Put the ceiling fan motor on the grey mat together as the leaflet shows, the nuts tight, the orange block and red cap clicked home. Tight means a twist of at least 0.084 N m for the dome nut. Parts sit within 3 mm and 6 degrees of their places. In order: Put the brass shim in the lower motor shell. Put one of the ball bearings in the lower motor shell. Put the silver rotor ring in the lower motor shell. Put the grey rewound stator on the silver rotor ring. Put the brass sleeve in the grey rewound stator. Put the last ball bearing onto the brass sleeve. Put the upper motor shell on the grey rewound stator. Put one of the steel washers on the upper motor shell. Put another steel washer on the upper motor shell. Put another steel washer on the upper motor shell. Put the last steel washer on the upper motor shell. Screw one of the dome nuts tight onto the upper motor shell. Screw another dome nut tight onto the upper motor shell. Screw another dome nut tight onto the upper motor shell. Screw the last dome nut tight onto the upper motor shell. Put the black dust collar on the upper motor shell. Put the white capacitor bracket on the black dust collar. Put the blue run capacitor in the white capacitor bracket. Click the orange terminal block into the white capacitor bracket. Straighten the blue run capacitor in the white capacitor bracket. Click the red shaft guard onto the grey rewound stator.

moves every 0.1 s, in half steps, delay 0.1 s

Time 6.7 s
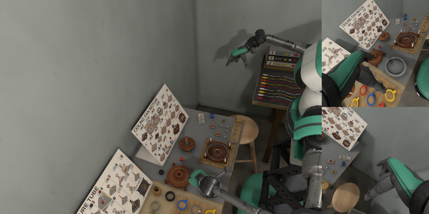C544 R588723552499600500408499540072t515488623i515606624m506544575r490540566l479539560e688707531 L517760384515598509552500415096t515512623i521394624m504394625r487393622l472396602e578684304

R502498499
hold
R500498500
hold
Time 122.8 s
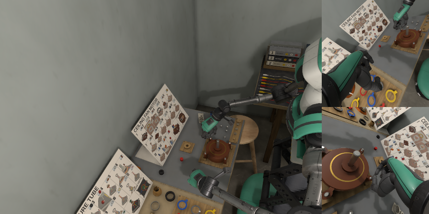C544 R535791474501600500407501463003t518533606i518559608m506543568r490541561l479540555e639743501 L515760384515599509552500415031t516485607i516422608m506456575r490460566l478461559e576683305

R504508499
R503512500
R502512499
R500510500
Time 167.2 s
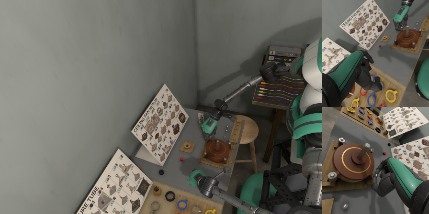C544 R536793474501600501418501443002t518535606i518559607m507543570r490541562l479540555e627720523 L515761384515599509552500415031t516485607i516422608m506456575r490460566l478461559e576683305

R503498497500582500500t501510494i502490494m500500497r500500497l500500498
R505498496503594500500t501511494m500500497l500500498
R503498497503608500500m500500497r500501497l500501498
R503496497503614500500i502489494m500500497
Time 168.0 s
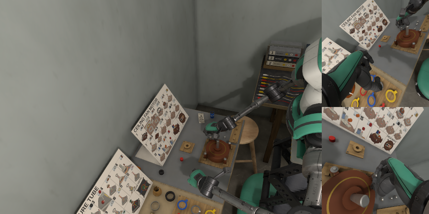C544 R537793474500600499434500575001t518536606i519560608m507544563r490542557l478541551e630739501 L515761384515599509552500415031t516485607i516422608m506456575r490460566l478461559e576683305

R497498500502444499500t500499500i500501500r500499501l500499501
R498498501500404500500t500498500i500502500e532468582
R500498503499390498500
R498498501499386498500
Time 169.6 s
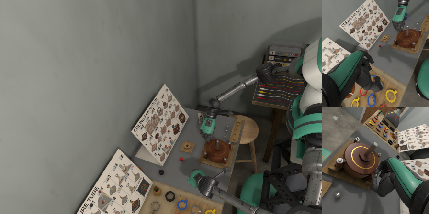C544 R536792473500600501447501415003t517533606i518559608m506544573r490540565l479539559e621719520 L515761384515599509552500415031t516485607i516422608m506456575r490460566l478461559e576682305

R503498500500576500500i502491495m500500497r500500497l501500497e544520513
R504498499500580500500t501511494i502489494m500500497r500500497l501500497
R504500499500580500500m500500497
R503500497500584500500t502511494m500500497r500500497l500500498
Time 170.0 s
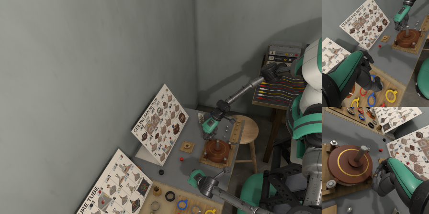C544 R536793474501600501410501457001t517535606i518559608m507544569r491540561l480539555e629722523 L515761384515599509552500415031t516485607i516422608m506456575r490460566l478461559e576683305

R503500497501596502500m500500497l500500498
R503498497503608500500m500500497r499500497l500501498
R503498497503614500500
R503498497503614500500m500501498r500501498l500501499e473546412
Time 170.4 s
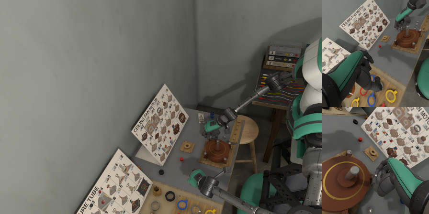C544 R537793474500600500404500528001t518535606i518559608m507544565r490540558l479540553e634733514 L516760384514599509552500415031t516485607i516422608m506456575r490460566l478461559e576683305

R502498496503610500500
R502498496502584499500t500507497i501493496
R500498497502510499500t500502499i500498499m500499501r500499500
R497498500502438499500t500499500i500501500e521484555
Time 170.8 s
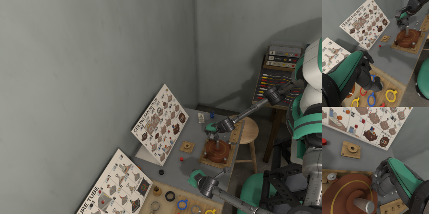C544 R537793473500600500441500580002t518535606i518559608m507545564r491541557l479540552e628741497 L515761384515599509552500415031t516485607i516422608m506456575r490460566l478461559e576682305

R498498501500400500500t500498500i500501500r499499501
R500500503499390498500i500502500
R498500501497388500500e517446581
R499500498497390500500
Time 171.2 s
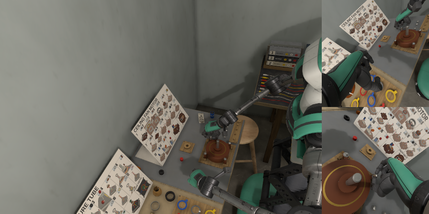C544 R537793474501600501402500521004t518533606i518562608m507544565r490539558l479540552e633735511 L516760384514599509552500415031t516485607i516422608m506456575r490460566l478461559e576683305

R498498501497402500500
R496498501497412500500m500500502r500500501l500499501
R497498503498416501500m500500505r500500502
R497498503498418501500t500499500m500500506r500501504l500499505
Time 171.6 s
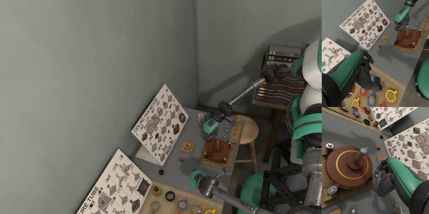C544 R536793473501600501412501452005t518533606i518562608m507543566r490539558l479540553e630723522 L515760384514599509552500415031t516485607i516422608m506456575r490460566l478461559e576683305

R496500501497420500500t499501500i500498499m500500507r500501507l500500507
R496498498497430500500t499505500i500494499e458490480
R497496497497442500500t499500500
R500498497498462501500t500500499i500499499
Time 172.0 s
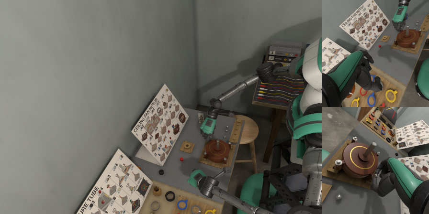C544 R536792473500600501450501414002t517534607i518559608m507543574r490540565l478539559e622719521 L515760384514599509552500415031t516485607i516422608m506456575r490460566l478461559e576683305

Rt501505497i501496497m500500499r500500499l501500499
Rt502511494i502493495m500500497r500500497l501500497
Rt502513494i502490495
Ri502490494m500500497r500500497l501500497
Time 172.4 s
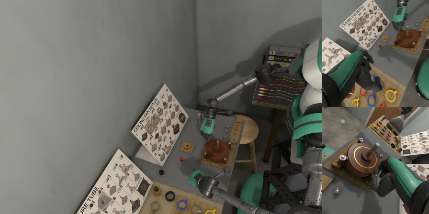C544 R536792473499600500460500408001t518535606i519559607m507543571r490540563l479539557e619719519 L515761384515599509552500415031t516485607i516422608m506456575r490460566l478461559e576682305

R502500499502514499500t501512494i501489494m500500497r500500497
R500500500502532499500i502489494m500500497l501500498
R501500502502554499500m500500497r500500497l500500498
R503500500500570500500m500500497l500500498e542510520
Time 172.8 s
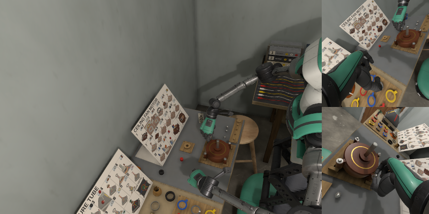C544 R536792473500600501446501416001t518535606i519558607m507543568r490540561l479539555e621719520 L515761384515599509552500415031t516485607i516422608m506456575r490460566l478461559e576682305

R504500499500576500500e546526509
R504500499500578500500m500500497r500501498l500501498
R506500498500580500500
R505500496502586499500
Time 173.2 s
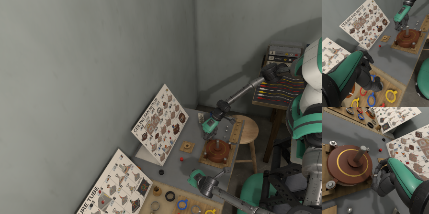C544 R536793474500600500409500458001t517535606i520559608m507543565r490540558l479540553e630722523 L515761384515599509552500415031t516485607i516422608m506456575r490460566l478461559e576683305

R505500496502598499500t502512494m500501499r500501499l500501499
R505500496503608500500
R503498497503614500500
R503498497503614500500m500501499r499501499l500501499e470544411
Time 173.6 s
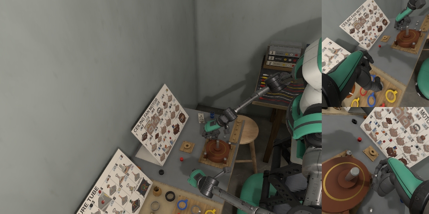C544 R537793474500600500404500529001t518536606i520559608m507544563r490541557l478541551e634734514 L515760384514599509552500415031t516485607i516422608m506456575r490460566l478461559e576683305

R503500497503610500500
R502500499504576499500t501507497i500493496r500501500
R500498500502500499500t500501499i500499499m500499501r501500501l500499501
R498498501500434497500t500499500i500501500r501499501
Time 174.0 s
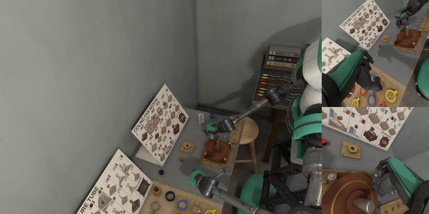C544 R537792473499600500439499580002t518536606i520559608m507545562r490542556l478542551e628741496 L515761384515599509552500415031t516485607i516422608m506456575r490460566l478461559e576682305

R498500501499400498500t500498500i500502500r500499500e532468585
R498500501497390500500
R498500501497388500500
R497498500498390501500
